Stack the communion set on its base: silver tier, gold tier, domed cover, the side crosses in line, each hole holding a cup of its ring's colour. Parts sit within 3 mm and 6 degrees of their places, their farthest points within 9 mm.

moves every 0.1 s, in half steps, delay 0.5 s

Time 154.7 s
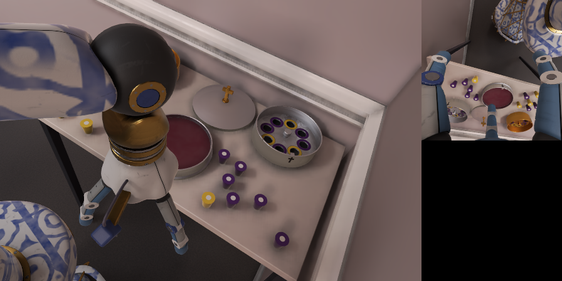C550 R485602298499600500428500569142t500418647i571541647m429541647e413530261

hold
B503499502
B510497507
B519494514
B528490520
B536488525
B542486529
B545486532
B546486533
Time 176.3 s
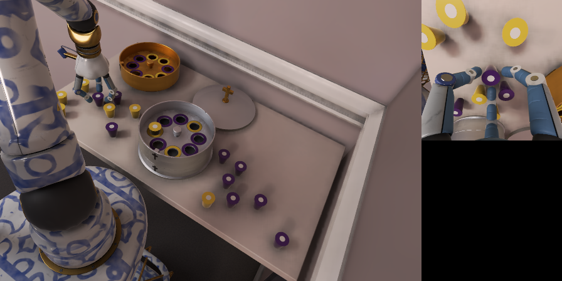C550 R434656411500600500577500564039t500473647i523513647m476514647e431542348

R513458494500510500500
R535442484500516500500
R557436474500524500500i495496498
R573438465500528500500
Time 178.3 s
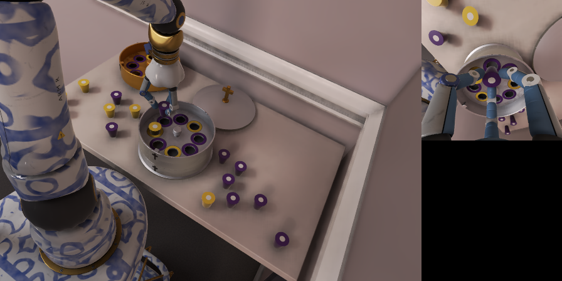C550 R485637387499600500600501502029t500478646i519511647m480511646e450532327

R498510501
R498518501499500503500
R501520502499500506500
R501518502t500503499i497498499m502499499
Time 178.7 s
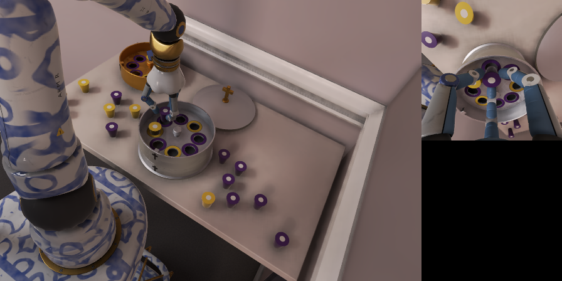C550 R485640387500600500600500499029t500478646i519511647m480511646e449532330

R500514500499500503500t500501500i499499500m501500500
R500508500t500499500i501500500m499500500
R502504499t500499500i501500500m499501500
Rt500498500i502501500m498501500
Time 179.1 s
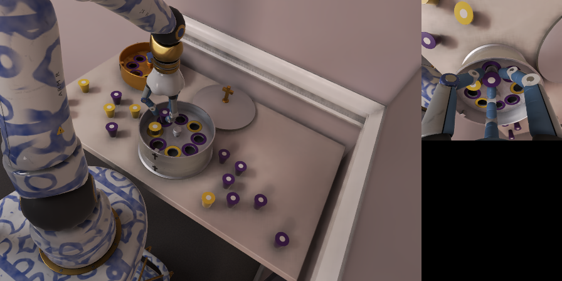C550 R485642387499600499600501499029t500477647i519511647m480511646e449533332

Rt500498500i502501500m498501500
Rt500497500i502501500m498501500
Ri502501500
hold
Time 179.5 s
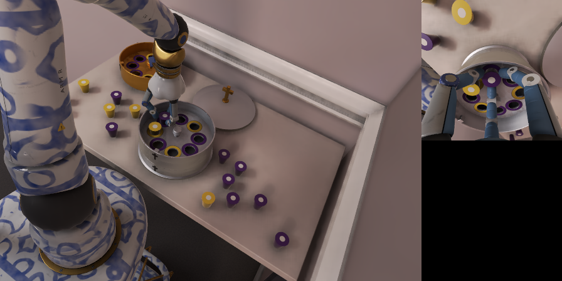C550 R485645387496600499600504499031t500477647i520511647m480512646e449534335

R500496500
R497480499i501501499
R490464499
R465460495500502500500
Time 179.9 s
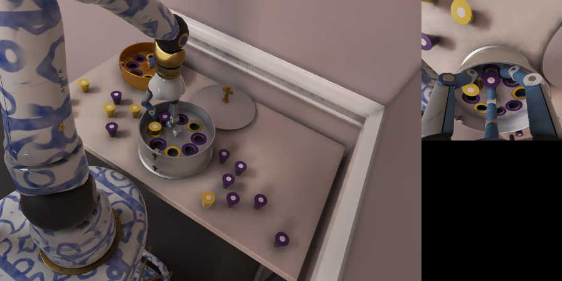C550 R485645387496600499600504499037t500473647i522512647m477513646e449534335

R437466492500504500500t500498499i502501500m497502500
R416480489502506499500
R408492489501506497500t500498500
R405506487499506498500i501501500
R409520487500506500500
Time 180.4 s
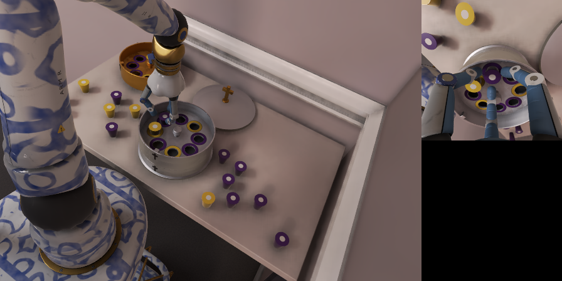C550 R484641387497600499600503499038t500473647i523513646m477513646e449533332

R423540489500506500500
R440556493500506500500
R462556497500504500500
R483542497
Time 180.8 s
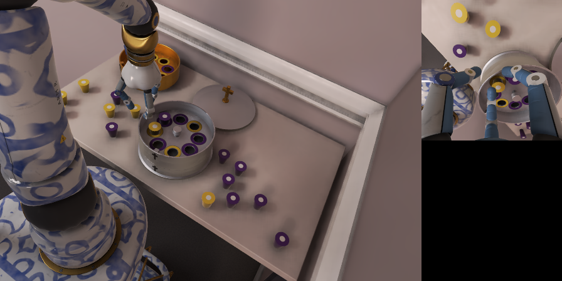C550 R468637385498600500600502496042t500471646i525514646m474515646e450530319

R498524497
hold
hold
hold
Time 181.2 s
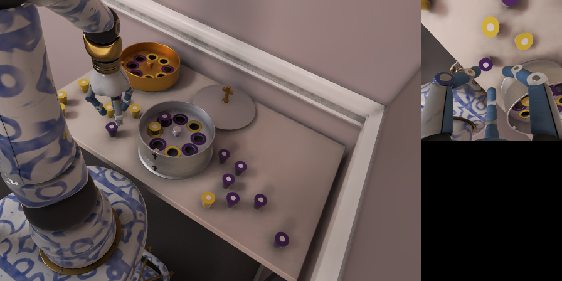C550 R451645383500600500600500491044t500470647i526515646m474515646e447530320

R501512502
R501522502
R501524502
R500518500t500503500i498499500m502499500
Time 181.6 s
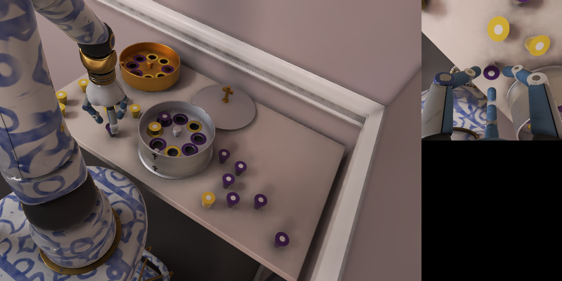C550 R449651382500600500600500490044t500470647i526515646m474515646e444531324

R502510499t500505500i493496500m507496500
R502504499t500505500i492495500m509495500
Rt500505500i496498500m504498500
R500500500t500505500i496498500m504498500
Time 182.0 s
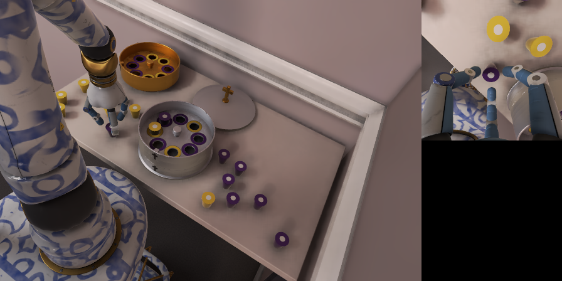C550 R449653382499600500600500490044t500470647i526515646m474515646e443532327

Rt500502499i497498499m503498499
R500496500t500505498i493495497m508495497
R500478500m508495496
R502456499t500505498i493496497m507496497
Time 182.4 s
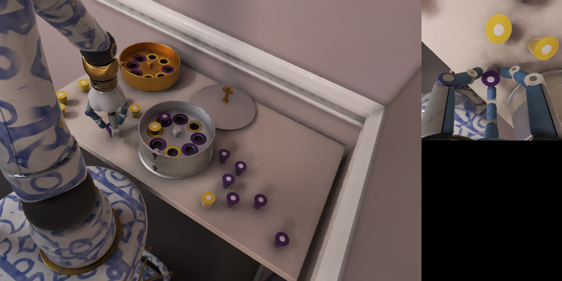C550 R450656382499600500600501490033t500475647i521512647m479512647e442532329

R510432493500502500500i493497497
R519416489m506496497
R537416483
R551426475
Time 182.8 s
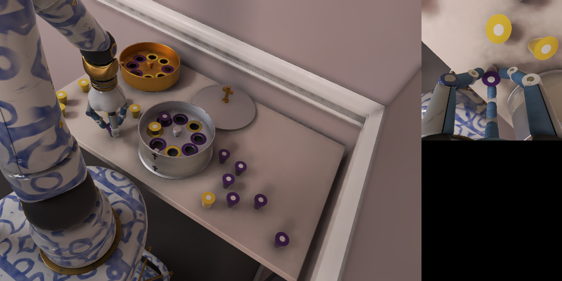C550 R450655382499600500600501490029t500476647i519511647m481511647e442532329

R567444467
R580462461499500498500e543504442
R586482456e536506454
R585500457e524506467
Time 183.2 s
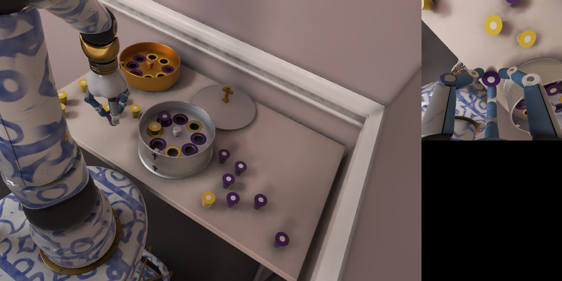C550 R453640381499600500599501490029t500476647i519511646m481511646e449529317

R576526463e508502490
R562546470499502498500
R537550483
R516542492
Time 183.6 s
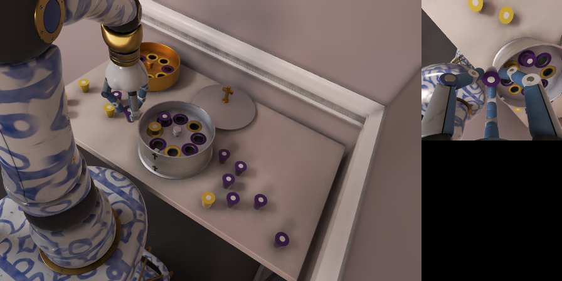C550 R467629373499600501599501490029t500476647i519511646m481511646e459529302

R503522498
hold
R500500500
hold
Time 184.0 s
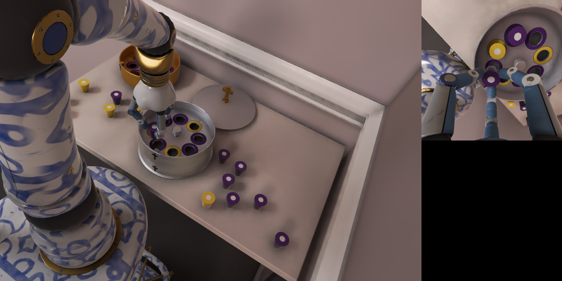C550 R482636366499600500599501489029t500476647i519511646m481511646e462530299

R500502500
R503510501496500501500
R504520502491500501500
R502522503492500503500
R501518502494500502500t500504498i495498498m505497498
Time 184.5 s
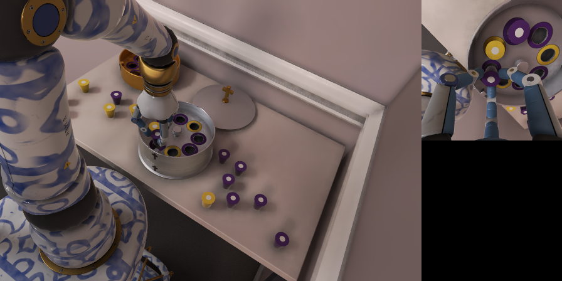C550 R483640366500600500599500489029t500476647i519511646m481511646e460529304

R503512501496500501500t500501499i498499499m502499499
R501508502t500499500i501500500m499500500
R500504500498500501500t500499500i501501500m499501500
Rt500498500i502501500m499501500
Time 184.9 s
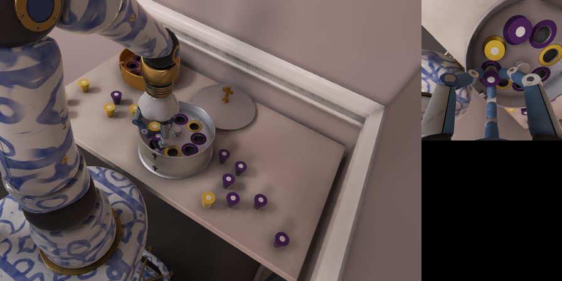C550 R483642366499600497599501489029t500476647i519511646m481511646e457529310

Rt500498500i502501500m498501500
Rt500498500i502501500m498501500
Rt500499500i502501500m498501500
Ri502501500
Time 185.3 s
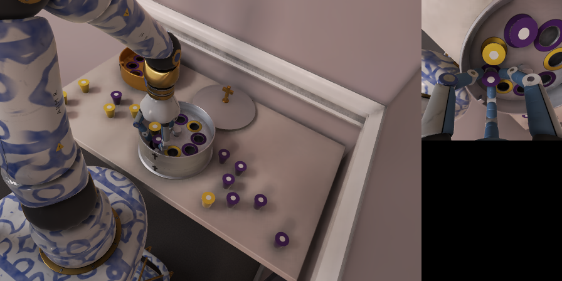C550 R483645366498600493599501489031t500475646i519511646m480511646e453529317

R500496500m499501500
R498476504
R491456511
R470454537502502499500
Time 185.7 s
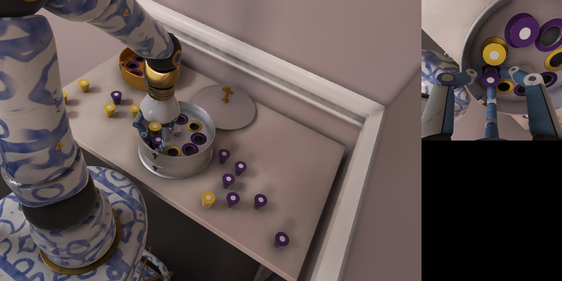C550 R483645366498600493599502489035t500473646i521512646m478512647e453530318

R448464566504504499500t500498500i502501500m497501500
R434482585
R432496589503502501500t500498500i502501500m498501500
R431508590504504499500e437516574
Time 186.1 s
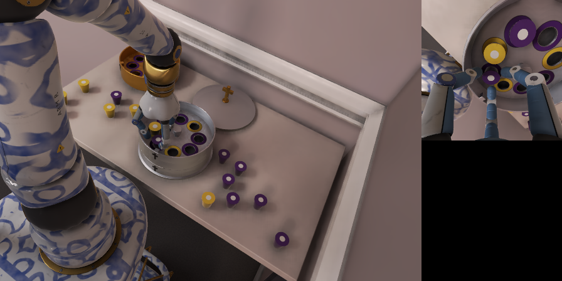C550 R483642366498600493599502489038t500473646i523513646m477513647e454529316

R431514590504504499500
R431518590504504499500
R434524588504504499500
R436534587506504498500
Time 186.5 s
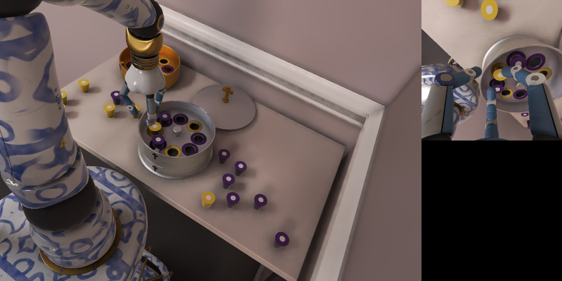C550 R472636381498600495599501487042t500471646i525514647m475514647e451529317

R440544579
R458550555506502501500
R479548529
R493530512
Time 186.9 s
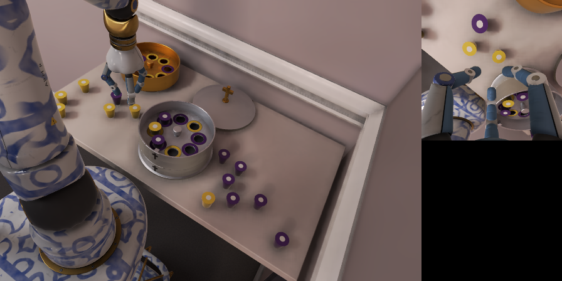C550 R457639400499600496599500484043t500470646i525514647m474515647e438534333

hold
hold
hold
hold
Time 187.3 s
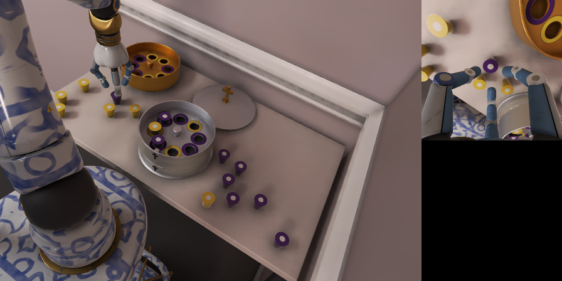C550 R446648414500600499598499482043t500470646i525514647m474515647e429542347

R502512499
R502524499
R500526500
R500520500t500502500i498499500m503499500
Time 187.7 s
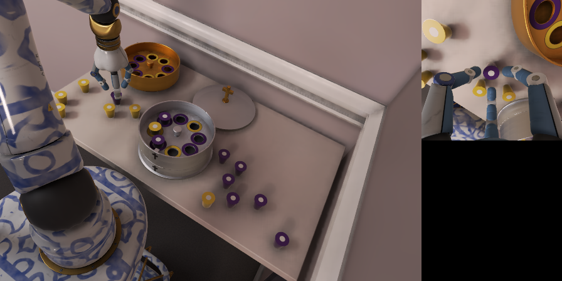C550 R446651415500600500598500482043t500470646i525514647m474515647e428544349

R502512499t500508500i496498500m505498500
Rt500507500i496498500
Ri496498500m504497500
R500500500t500504500i496498500m504497500
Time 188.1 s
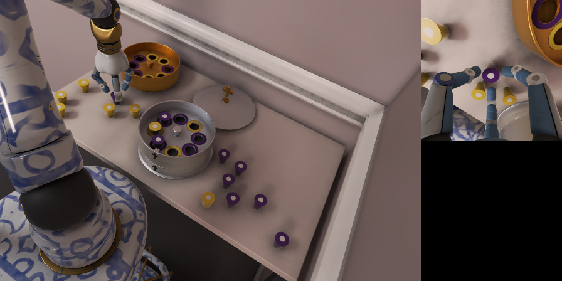C550 R446654415500600500598500482043t500470646i525514647m474515647e428545350

Ri496498500m504497500
R500496500t500502499i498499499m503498499
R502478499500504500500t500504498i494496497m507496497
R505456497500508500500t500505497i493496496m507496496
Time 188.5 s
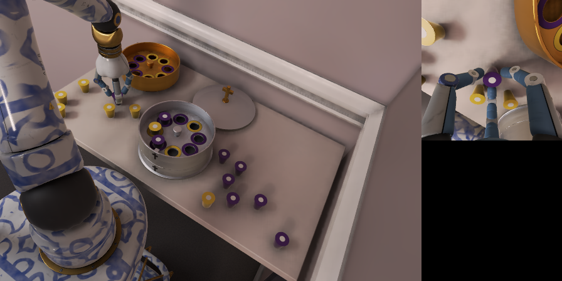C550 R446656415500600500598500482033t500477646i522513647m479513647e427546352

R521434488500514500500t500505498
R538424482500520500500i494497498
R558428471500522500500e523472458
R570442465500522500500
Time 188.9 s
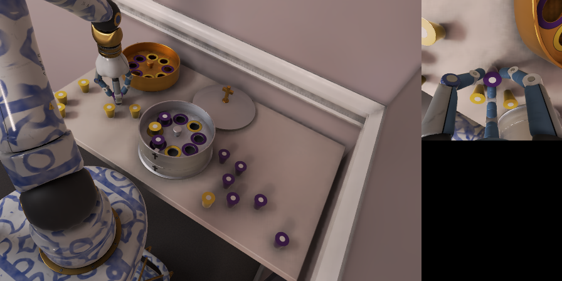C550 R446655415500600500598500481030t500478647i521512647m480512647e427546352

R581456460499522498500
R587466458499522498500
R586476456497522499500
R588482455498522501500
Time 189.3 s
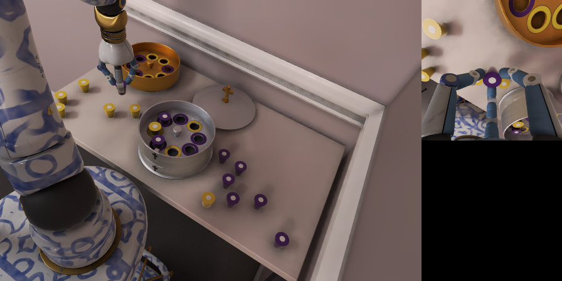C550 R452641412500600500595500470029t500479646i520511646m481511646e431541345

R591490456500522500500
R591500456499522498500
R581520460499522498500
R569536466499520498500
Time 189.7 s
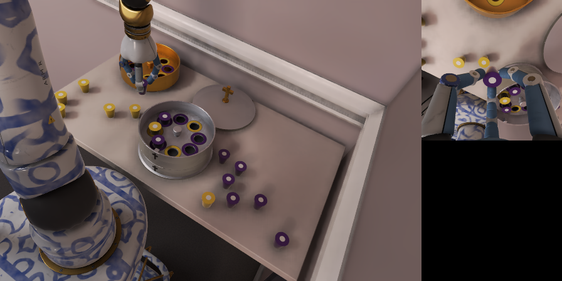C550 R469632403500600501589500455029t500479646i520511646m481511646e437536337

R543542478499514498500
R519538492499510498500
R505524497
hold
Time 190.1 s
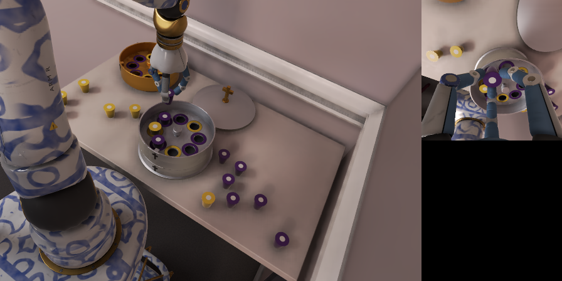C550 R488631394499600500580501441029t500479646i520511646m481511646e444534334

R500500500
hold
hold
hold
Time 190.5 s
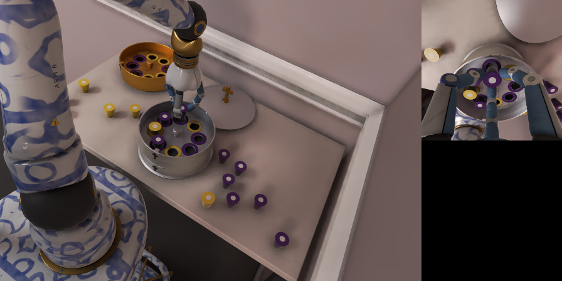C550 R496640390500600499574500433029t500479646i520511646m481511646e446536340

R498506501
R498512501
R498514501
R498516501
R497516499
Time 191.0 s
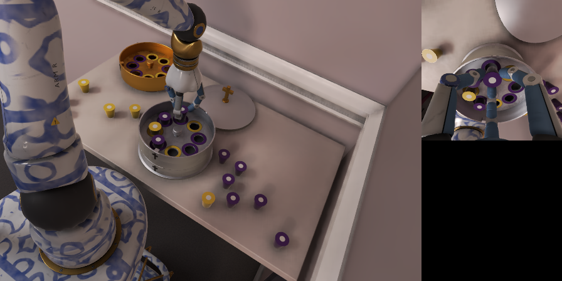C550 R496640390500600500574500433029t500479646i520511646m481511646e446536341

R499514498t500503499i495498498m504497499
R500510500t500501500i498499500m501499500
R500506500t500499500i501500500m499500500
R500502500t500499500i501501500m499501500
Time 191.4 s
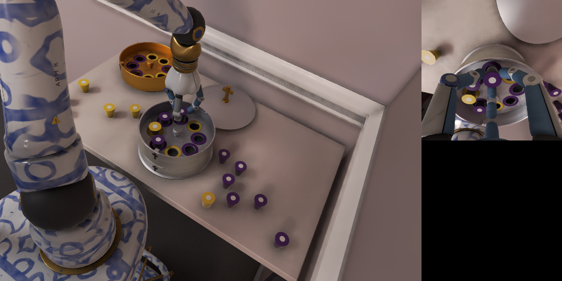C550 R496643390500600500574500433029t500479646i520511646m481511646e446537342

Rt500498500i502501500
R500502500t500498500i502501500m498501500
Rt500498500i502501500
Rt500497500m498501500
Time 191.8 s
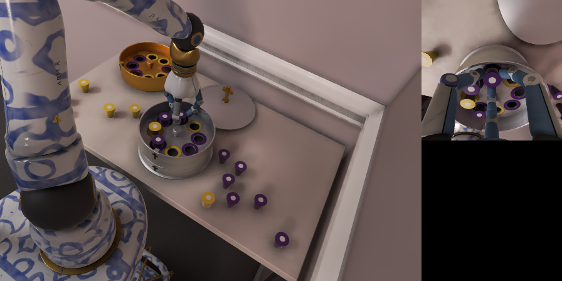C550 R495645390500600500574500433030t500478647i521512647m480511647e446538344

hold
R500496500
R500480500500496500500
R502462499500490500500
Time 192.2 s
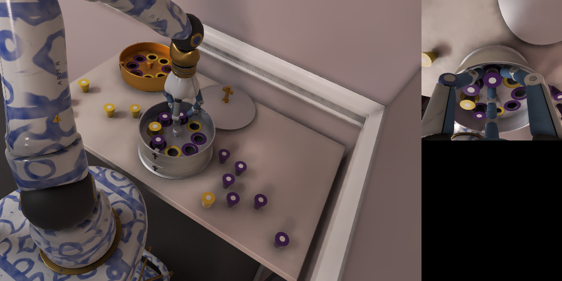C550 R495646390500600500574500433034t500476647i523513647m478512647e446538344

R503452498500478500500
R505448497500468500500t500497500i502502500m497502500
R508446494500464500500
R515450490500464500500
R525456483500464500500
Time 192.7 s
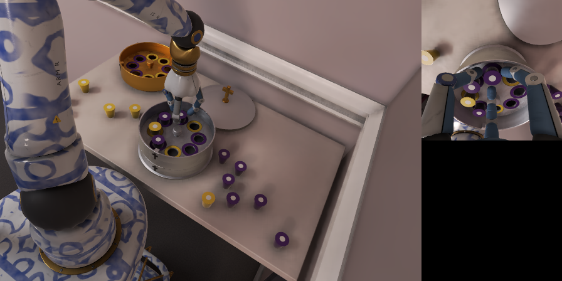C550 R496643390500600500576500434038t500473647i524513647m477513647e446537343

R533466478498464501500
R540482473498464501500
R543494471499464498500
R544502468499464498500
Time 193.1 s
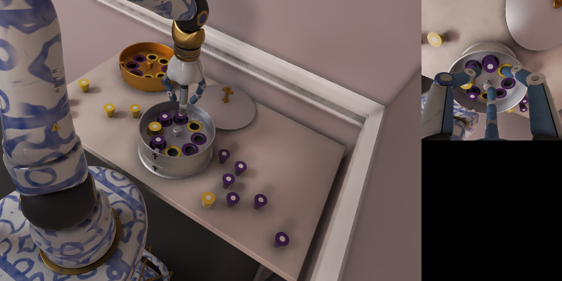C550 R497632389500600500589500454043t500471647i525515647m475515647e448534335

R544502468500464500500
R546504469498464501500e511504509
R546504469499464498500e511504512
R546504469499464498500
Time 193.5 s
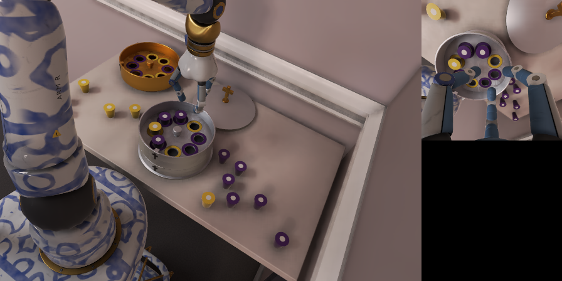C550 R504626384500600500598500479044t500470647i526515647m474515647e451532330

R544506468499464498500
R542514469499464498500
R536526475500464500500
R530538480500462500500
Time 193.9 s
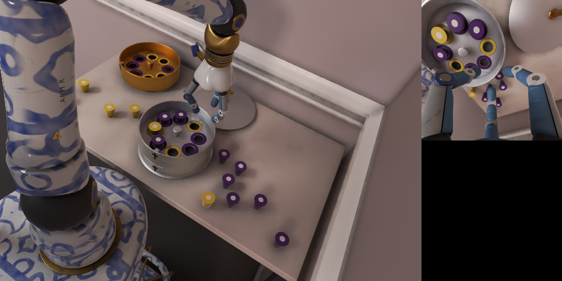C550 R514627377499600500600501506044t500470647i526515647m474515647e455532331

R522546485499464498500
R514550488499464498500
R510552493500464500500
R507554496500464500500
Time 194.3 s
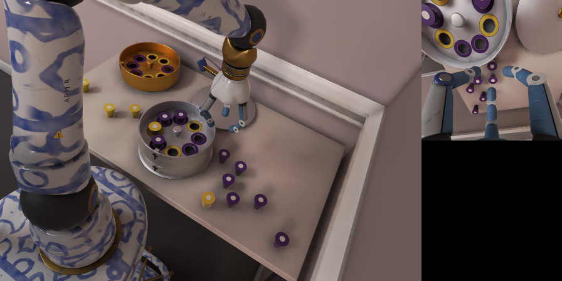C550 R523629371500600500595500532044t500470647i526515647m474515647e458533333

R503552498500464500500
R502542499500472500500
R502532499500480500500
R500516500
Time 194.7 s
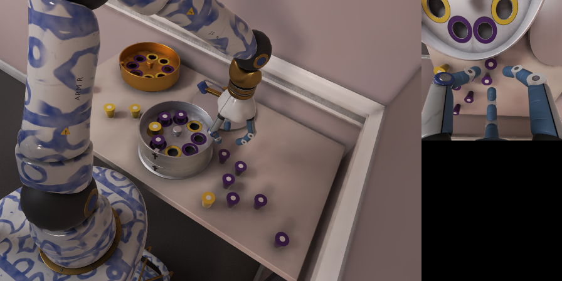C550 R527639368500600500582500557044t500470647i526515647m474515647e463536337

R500504500
hold
hold
R500512500
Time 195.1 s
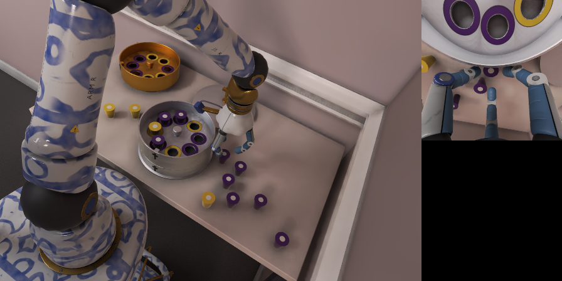C550 R528649367499600500567501574044t500470647i526515647m474515647e468538342

R500524500
R500524500
R498518501t500503500i497498500m503498500
R497512499t500508500i496497500m505497500
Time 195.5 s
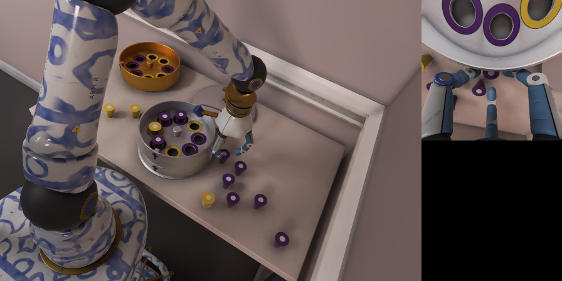C550 R528651367499600500565500576044t500470647i526515647m474515647e468539343

Rt500505500i496497500
R502502499t500505500i495497500m505497500
Rt500504500i495497500m505497500
R500498500t500501499i498499499m502499499
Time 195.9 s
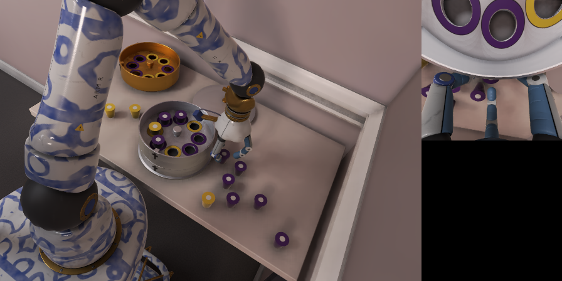C550 R528655367499600500565500576044t500470647i526515647m474515647e470540344

R500494500t500504498i495497497m505497497
R500476500t500505497i493496496m507496496
R499454498t500505498
R494428499i494497498m506497498e469476465
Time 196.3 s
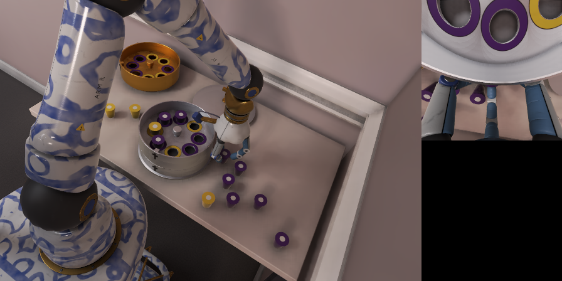C550 R528656367499600500565500576031t500477647i521512647m480512647e470541345

R487408499e463472452
R473406499
R462416494500498500500
R455446494500490500500
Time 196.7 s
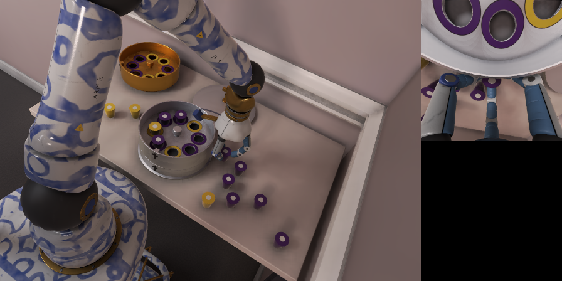C550 R528653367500600500565500576028t500478646i519511646m481511646e470540344

R454478492498480501500
R456498496498472501500
R461508495498466501500
R465512495500464500500
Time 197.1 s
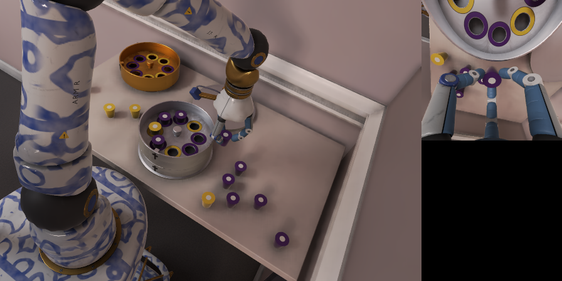C550 R524634367500600500565500576028t500478646i520511646m481511646e462534333

R465514495500464500500
R463522496499468503500
R465528495499472503500
R473534496500484500500
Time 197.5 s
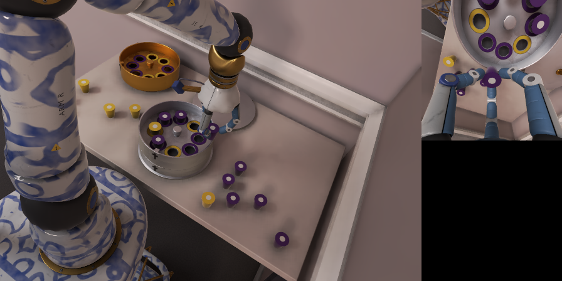C550 R515630366500600500552500585028t500478646i520511646m481511646e458530321

R482536495
R492524498
hold
hold
